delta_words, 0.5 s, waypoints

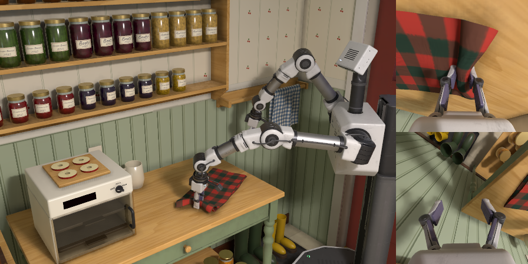R 273 823 2070, -17 96 24, -36 17 -92, 81. L -11 949 1582, -7 99 13, -47 9 -88, 25. Camera 971, -1 36 93, 100 1 0

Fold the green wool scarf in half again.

R right 1 tipaway 0 L right 6 up 5 away 10 tipaway 0 close 15
